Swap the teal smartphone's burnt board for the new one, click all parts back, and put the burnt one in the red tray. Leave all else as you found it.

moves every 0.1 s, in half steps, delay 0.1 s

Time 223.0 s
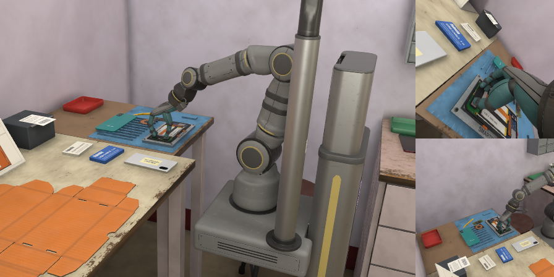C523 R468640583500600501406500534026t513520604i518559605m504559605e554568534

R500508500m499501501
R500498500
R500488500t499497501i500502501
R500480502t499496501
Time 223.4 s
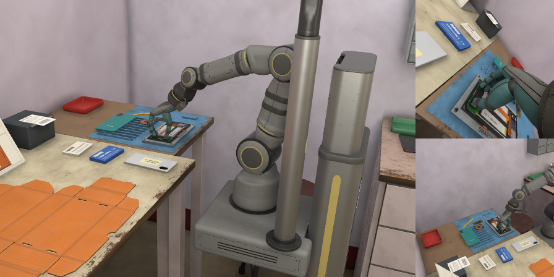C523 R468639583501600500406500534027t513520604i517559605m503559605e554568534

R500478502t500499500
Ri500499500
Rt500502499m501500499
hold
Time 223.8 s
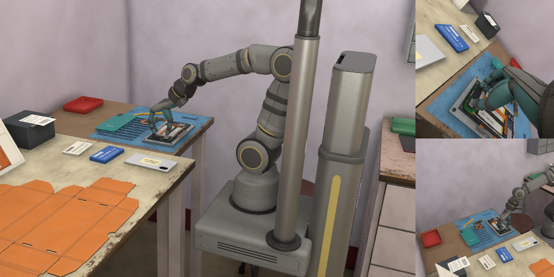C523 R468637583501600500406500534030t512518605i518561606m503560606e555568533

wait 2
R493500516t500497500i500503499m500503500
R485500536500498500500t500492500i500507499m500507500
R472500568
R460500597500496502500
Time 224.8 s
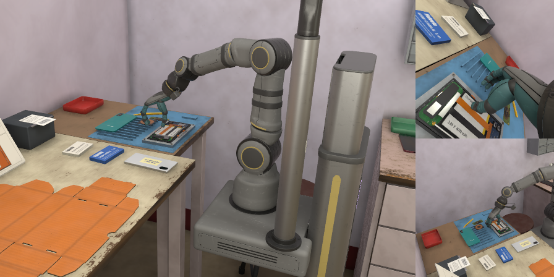C523 R461636600500600500405500531042t512512604i518567605m504567605e540566543

R456506614504496501500
R466514587
R479514554502498502500
hold
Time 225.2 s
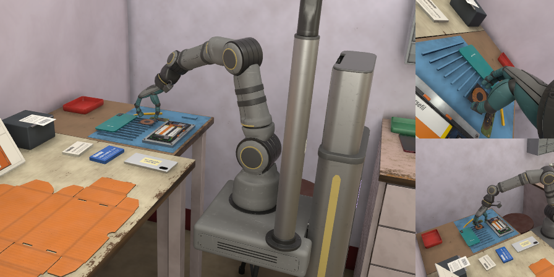C523 R453637619500600502404500529043t512512604i518567605m504567605e524570553

hold
R499500504
R498500502
hold
hold
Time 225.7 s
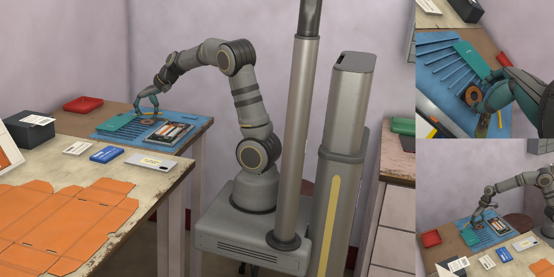C523 R452638622500600502404499529043t512512604i518567605m504567605e521571555

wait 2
R500504500
R500510500
R500520500
R500526500
R500524500
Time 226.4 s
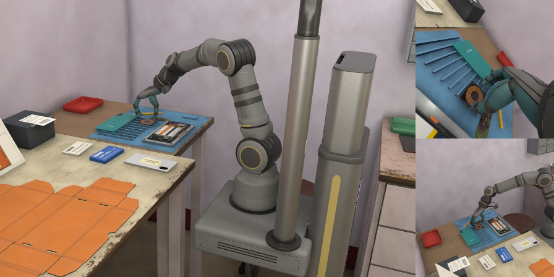C523 R452640622500600502404499529043t512512604i518567605m504567605e521571555

R500518500
hold
hold
hold
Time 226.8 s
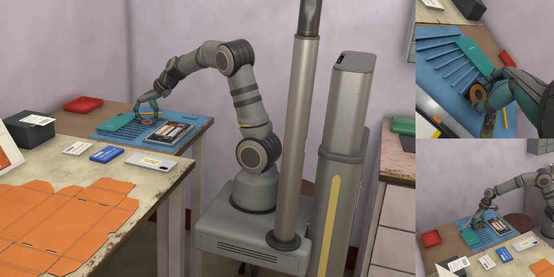C523 R452642622500600502404499529043t512511604i518567605m504567605e520571555

Rt500503500i500498500m500498500
Rt500506500i500496500m500495500
hold
Ri500496500m500501500
Rt500501500i500496500
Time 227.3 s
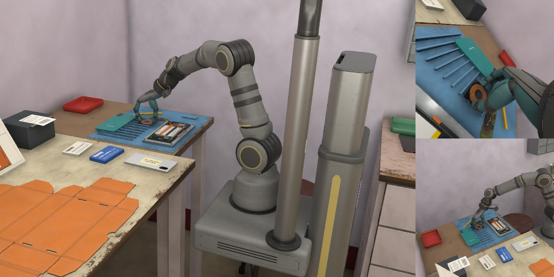C523 R452642622499600503404499529038t512515604i518564605m504566605e520571555

Rt501503500i500499500m500498500
Rt501505500i500497500
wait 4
R500502502
hold
hold
R500500500
hold
R500498500
R500496500
R500494502
R500490502
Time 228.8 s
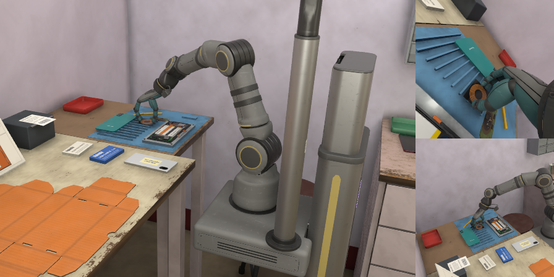C523 R452642622500600502404499529037t513515605i518564605m504566606e520571555

R498484502
R500480500
R500482500
R500490500
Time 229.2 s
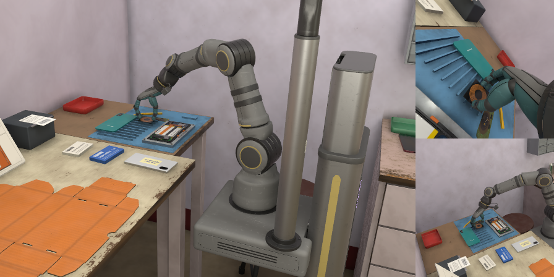C523 R452640622500600502404499529037t513515605i518564605m504566606e521571555

hold
hold
hold
R515492482
R531484464500502500500
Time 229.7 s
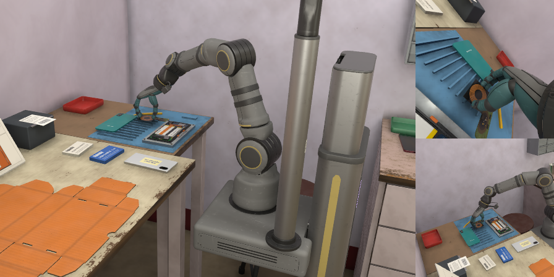C523 R452639622500600502404499529037t513515605i518564605m504566606e521571555

R554482439500504500500
R569486421498506500500
R578492409498506500500
R580498406498506500500
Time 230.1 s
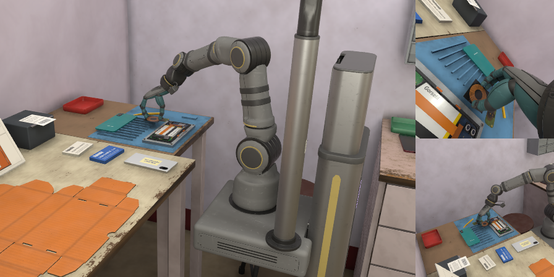C523 R460637613499600503405499531037t513515605i518564605m504566606e530568549

R571504415
R560510429500504498500
R539510454
hold
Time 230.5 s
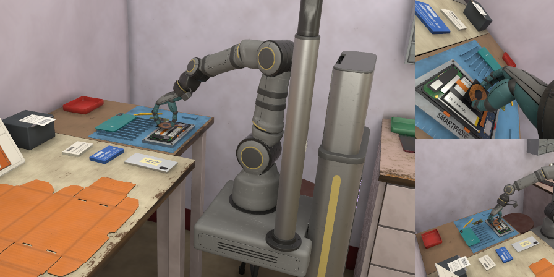C523 R471637600499600503406498533037t513515605i518564605m504566606e547567540

hold
hold
R500500500
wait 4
R498504500
R498510500500502500500
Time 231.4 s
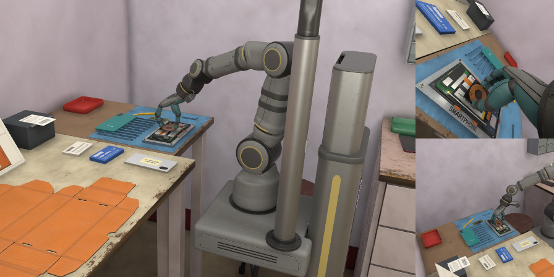C523 R473638598500600502406499534037t513515605i518564605m504566606e550567538

R498514500
R500514502
R500512502
hold
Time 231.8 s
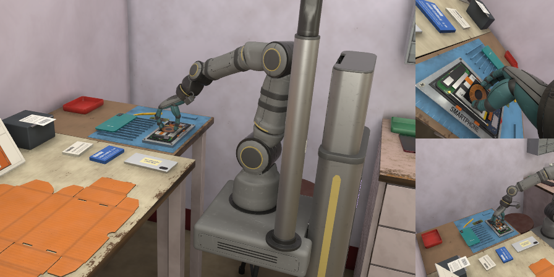C523 R473639598500600502406499534037t513515605i518564605m504566606e550567538

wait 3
Rt500504499i500498500
R500502500t500501500i500500499m500499500
R500500500t500498500i500502500m500501500
Rt500497500i500503500
R498498500t500496500
Rt500496500
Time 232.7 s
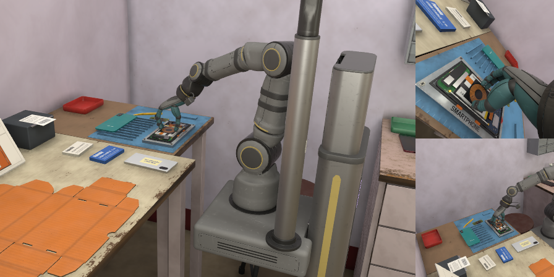C523 R473640598500600502406499534039t513514605i518566605m504567606e550567538

R498494500t500496500
R500490500t500499500
R500482500
R500476502t500501500
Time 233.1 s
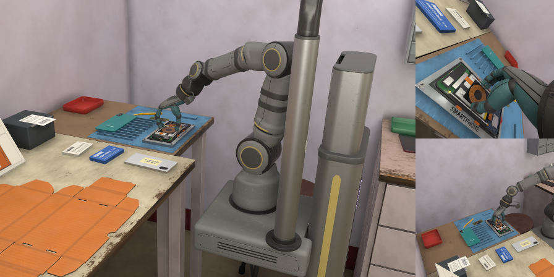C523 R473639598500600502406499534044t512511605i518567605m504567606e550567538

hold
hold
hold
R498498500
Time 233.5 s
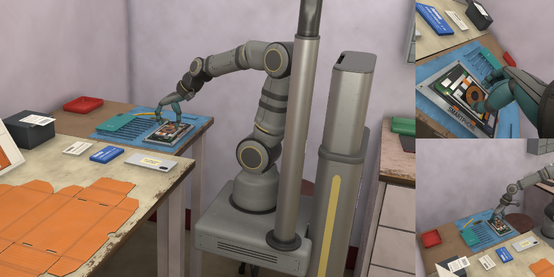C523 R473636598500600502406499534043t513511605i518567605m504567606e550567537

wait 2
R485500505t500498500i500503500m500503500
R470500513t500492500i500508500m500509500
R438500524t500487500i500513500m500513500
R411500534t500483500i500516500m500516500
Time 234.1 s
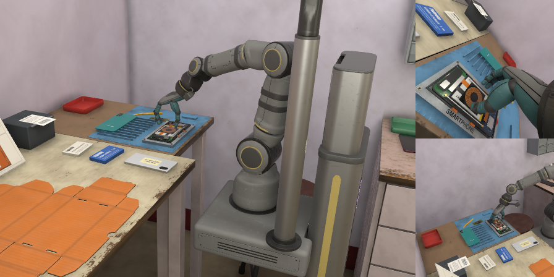C523 R472636599500600502406499534045t513510605i518569605m504569606e549567538

R388502541502498500500t500485499i500514499m500515500
R377502544m500510499
R373502545i500503499
R371502547
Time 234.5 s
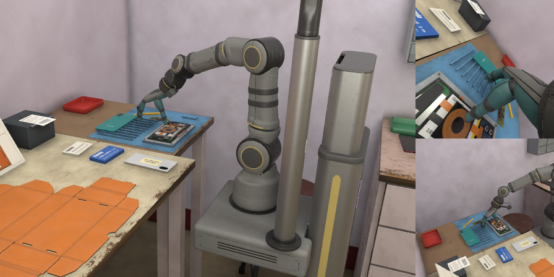C523 R456636604500600502406500534080t512491604i518588605m504588606e535567545

R371502547502500502500
R375502546
R394508538
R418514528
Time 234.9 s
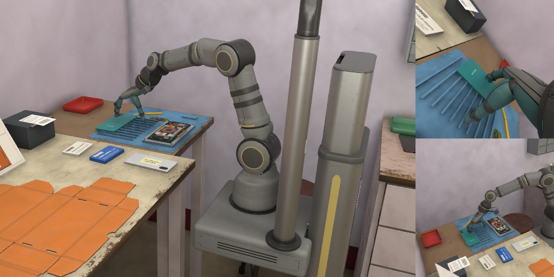C523 R437636612501600503406500534080t512490603i518589604m504590605e518571553

R451514517
hold
hold
hold
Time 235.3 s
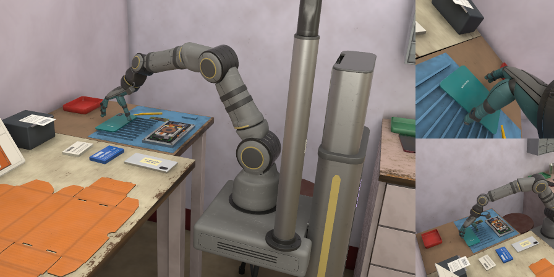C523 R426638615500600503406499534080t512490603i518589604m504590605e510576557

hold
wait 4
R500506500
R500514502
R500526502
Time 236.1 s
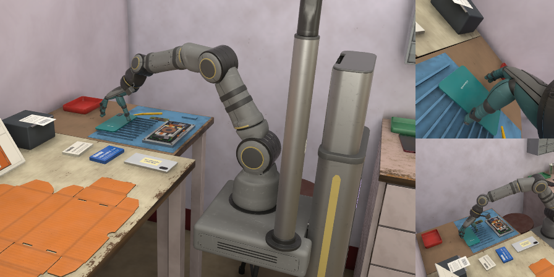C523 R426639615500600504406499534080t512490603i518589604m504590605e509576557

R500532502
R500530500
R500522500
R500512500
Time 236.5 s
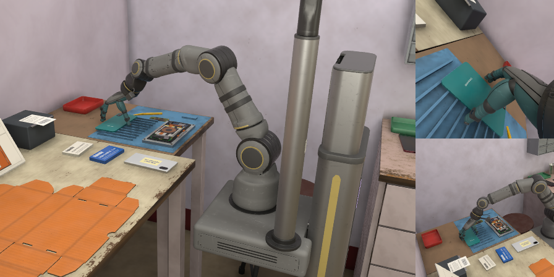C523 R426643615500600504406499534080t512490603i518589604m504590605e509577557

hold
hold
hold
Rt500507501i500497501m500497500
Rt500509501i500492501m500491500
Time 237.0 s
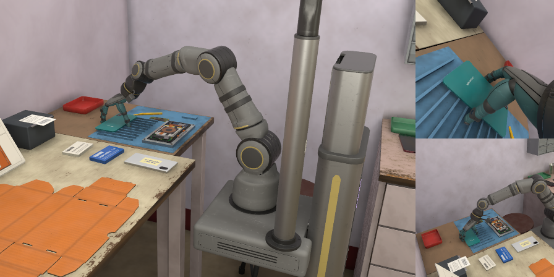C523 R426644615500600504406499534080t512490603i518589604m504590605e509577558

Rt500508501i500488501m500487500
Rt500506500m500488500
Rt500505501i500504499m500502500
Rt501511502i500504500m500503501
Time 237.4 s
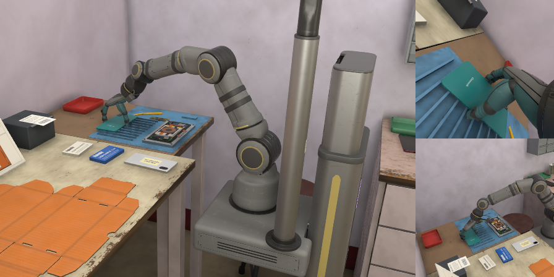C523 R426644615500600504406499534071t513496604i518580606m504580605e509577558

Rt500514502i500499501m500501501
Rt500510501i500493501m500497500
Ri500492502m500494500
hold
hold
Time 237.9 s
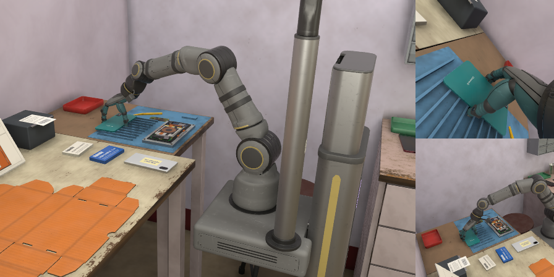C523 R426644615500600504406499534071t513500605i518584606m504583605e509577558

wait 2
R500498500
R500496500
R500492500
R500486502
R500480502
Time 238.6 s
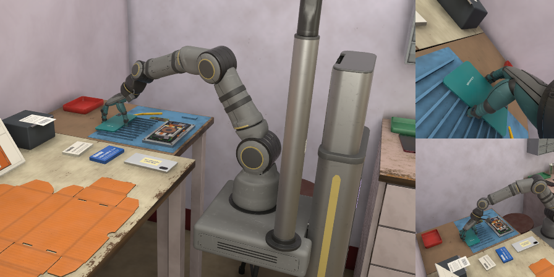C523 R426644615500600504406499534071t513499605i518584606m504583605e509577558

R500476500
R500480500
R500486500
hold
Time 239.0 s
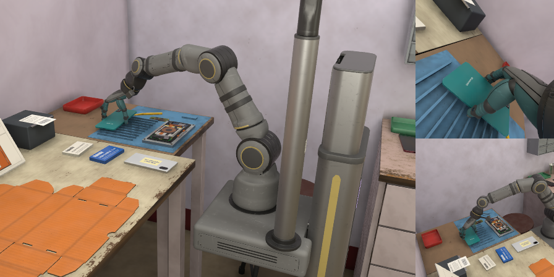C523 R426641615500600504406499534071t513499605i518583606m504583605e509576557

hold
hold
R513488495
R530478489
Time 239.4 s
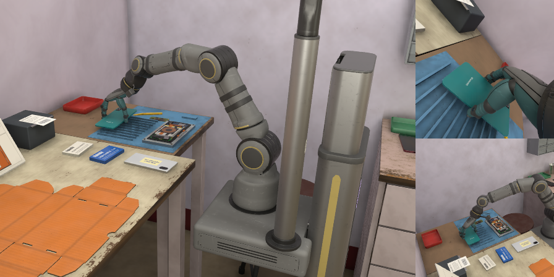C523 R426640615500600504406499534071t513499605i518583606m504583605e509576557

R558478477498500502500
R585484467
R602492461497502503500
R611496457497502503500
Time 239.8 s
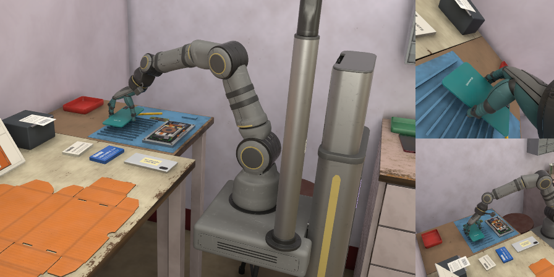C523 R435637612499600503406498534071t513499605i518583606m504583605e516572554

R613498456
R615498456494500501500
R615498456494500501500
R615498456495500503500
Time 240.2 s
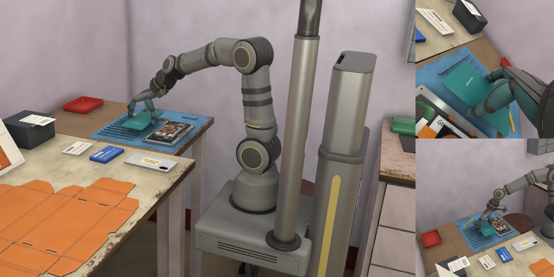C523 R450637606497600502406496535071t513499605i518583606m504583605e531567547

R609500457
R600506461497500503500
R574516471
R544526484
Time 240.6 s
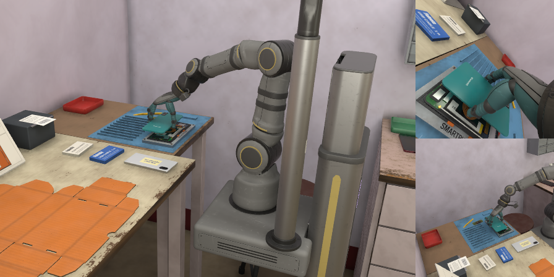C523 R469637598495600500406495535071t513499605i518583606m504583605e547567539

R519522494498500498500
hold
hold
hold
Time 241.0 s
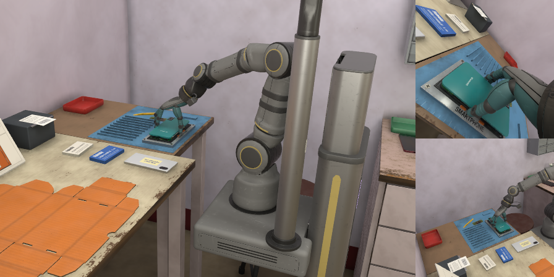C523 R473640597495600499406495535071t513499605i518583606m504583605e551567537

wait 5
R498506500500500498500
R498510502498498498500
R498512502
R498510502
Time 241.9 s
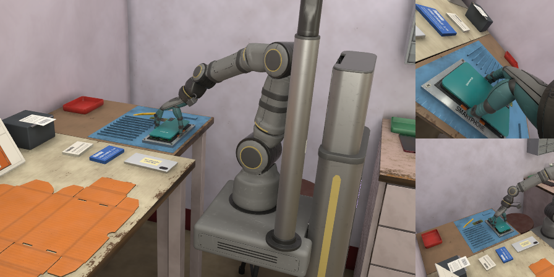C523 R473640597495600499406496535071t513499605i518583606m504583605e550567537

hold
hold
R498502500500500498500
hold
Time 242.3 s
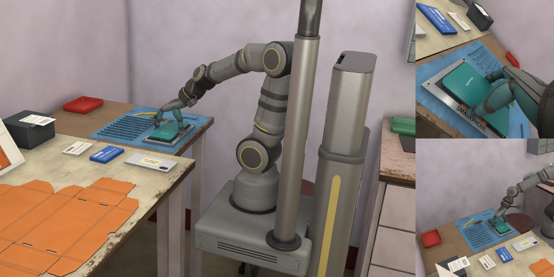C523 R473641597495600498406496534071t513499605i518583606m504583605e550567538

hold
hold
Rt500507501i499495501m501497500
Rt500502500i500498500m500499500
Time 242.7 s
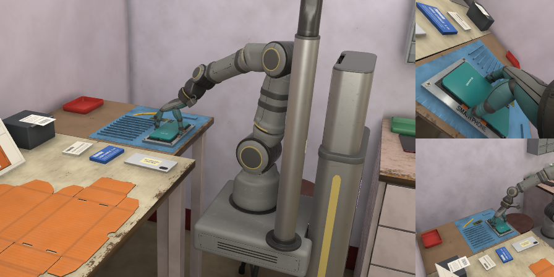C523 R473641597496600498406497534071t513499605i518583606m504583605e549567538

Rt500499500i500501500m500501500
Rt500499500m500502500
Rt500498500i500501500m500502500
Rt500498500m500503500
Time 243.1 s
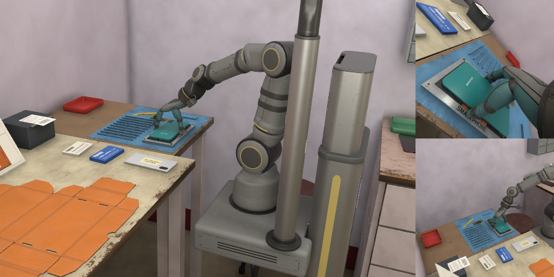C523 R473642597496600498406497534076t512497605i518585605m504585605e549567538

Rt500497500m500503500
Rt500497500
Ri501500500
hold
Rt501499500
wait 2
R500496500
R500492500
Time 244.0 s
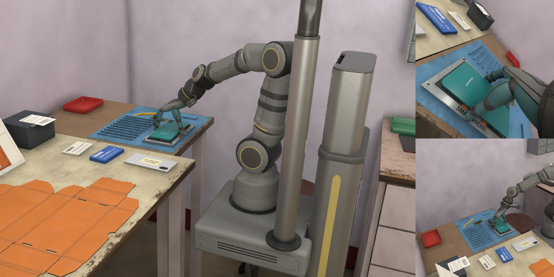C523 R473642597496600498406497534080t513493604i518585606m504587605e549567538

R500482500t500501500
R500478502
R498480502t500498499i500502499
Ri499503499m500501500
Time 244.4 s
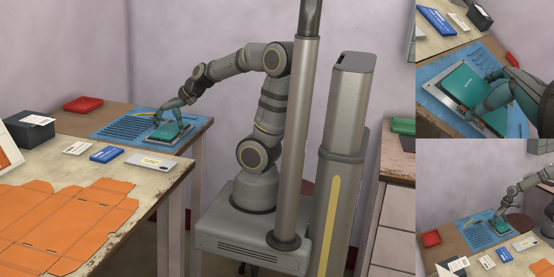C523 R473640597496600498406497534079t513494605i518584606m504587605e550567537

hold
hold
hold
hold
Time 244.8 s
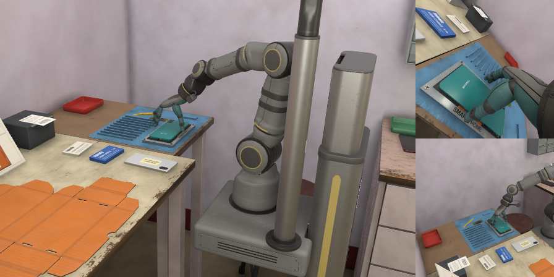C523 R473638597496600498406497534080t513492604i518586605m504588605e550567537

hold
R502496510503500495500t500509501i500496500m500495500
R503492516505500493500t500515501i500490500m500489500
R503492516505500493500t499514501i500490500m500488500
R500494510503500495500t499505500m500488500
R499498506t500504500i500494499m500495500
